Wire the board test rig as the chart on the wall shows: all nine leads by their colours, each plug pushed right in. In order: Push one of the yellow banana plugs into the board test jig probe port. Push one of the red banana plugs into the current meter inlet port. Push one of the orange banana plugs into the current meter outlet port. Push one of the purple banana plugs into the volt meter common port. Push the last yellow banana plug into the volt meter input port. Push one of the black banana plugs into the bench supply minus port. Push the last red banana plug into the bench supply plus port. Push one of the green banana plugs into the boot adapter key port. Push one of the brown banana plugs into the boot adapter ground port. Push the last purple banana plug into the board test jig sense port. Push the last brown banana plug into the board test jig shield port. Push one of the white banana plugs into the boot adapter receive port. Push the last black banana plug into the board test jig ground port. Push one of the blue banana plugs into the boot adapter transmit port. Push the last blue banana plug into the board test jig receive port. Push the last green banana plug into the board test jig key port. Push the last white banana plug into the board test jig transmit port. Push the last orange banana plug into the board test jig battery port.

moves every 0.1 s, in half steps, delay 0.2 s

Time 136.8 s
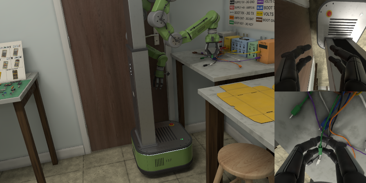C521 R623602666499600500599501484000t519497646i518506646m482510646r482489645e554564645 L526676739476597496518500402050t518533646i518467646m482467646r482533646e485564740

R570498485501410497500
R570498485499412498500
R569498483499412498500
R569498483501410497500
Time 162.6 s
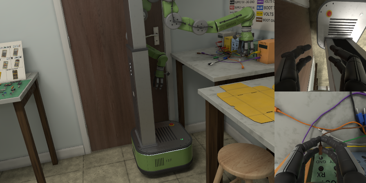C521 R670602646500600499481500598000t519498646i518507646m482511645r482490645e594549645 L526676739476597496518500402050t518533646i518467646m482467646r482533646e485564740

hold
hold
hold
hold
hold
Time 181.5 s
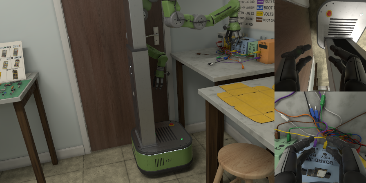C521 R664589691501600500451500587031t519477646i518523646m482524647r482476646e593542662 L526676739476597496518500402050t518533646i518467646m482467646r482533646e485563740

R420506572499428503500
R420508572501428502500
R420512572501428502500
R421516569501428502500
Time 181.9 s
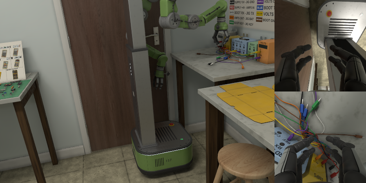C521 R647589706500600499413501550030t519477646i518523647m482523647r482477646e583542666 L526676739476597496518500402050t518533646i518467646m482467646r482533646e485563740

R421518569501428502500
R423522568500428500500
R430534561502430499500
R445548548503432501500
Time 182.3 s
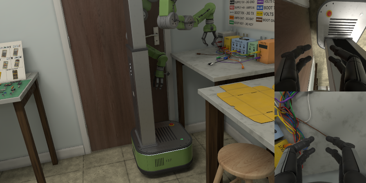C521 R633592719500600499400500505030t519477646i518523647m482523647r482477646e576543669 L526676739476597496518500402050t518533646i518467646m482467646r482533646e485563740

R467552525501446502500
R488544507501462502500
R499526498503482501500
hold
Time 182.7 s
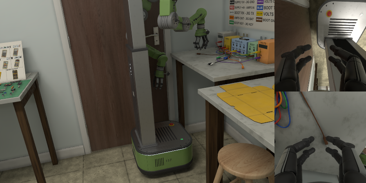C521 R619602732500600499412500453030t519477646i518523647m482523647r482477646e571546672 L526676739476597496518500402050t518533646i518467646m482467646r482533646e485563740

R501500497502500499500
hold
R499498498500498500500
R498498490500488500500e494492492 Le500502500
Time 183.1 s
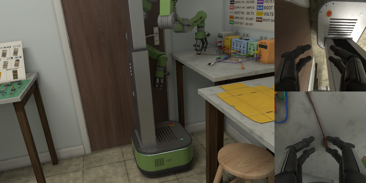C521 R619605732500600500416500445030t519477646i518523647m482523647r482477646e571547672 L526676739476597496518500402050t518533646i518467646m482467646r482533646e485563740

R496498480500478500500
R493500475500474500500
R493498479500474500500
R496500486500482500500
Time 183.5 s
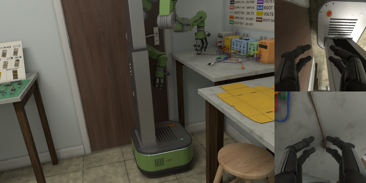C521 R618605730500600500421500438030t519477646i518523647m482523647r482477646e570546670 L526676739476597495518500402050t518533646i518467646m482467646r482533646e485564740

hold
hold
hold
R498514501t500505500i500495500m500495500r500505500
